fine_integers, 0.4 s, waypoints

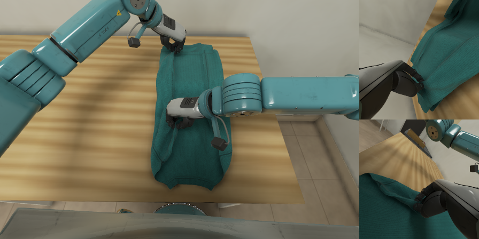R 397 18 842, 3 9 -100, 38 92 9, 0, tips 17 46 121, 22 58 126, 4 52 123. L 667 54 899, 38 12 -92, -14 99 7, 0, tips 16 -51 120, 22 -59 126, 2 -50 123. Base. Camera 168 3 1268, 51 2 -86, 5 -100 0
39721,1751,84174,6105,30643,1472,0,1659,4649,12143,2233,5771,12575,358,5189,12323,66658,5422,89926,-1756,27351,1298,0,1581,-5079,12016,2230,-5916,12646,230,-5007,12293,0,0,0

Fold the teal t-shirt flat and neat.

39246,1228,86674,5978,30668,1478,0,2018,7568,10384,1899,3037,11161,489,4318,11855,66667,5222,91126,-1799,27381,1227,0,2072,-7690,10363,1894,-3096,11178,445,-4190,11836,28,-9,2
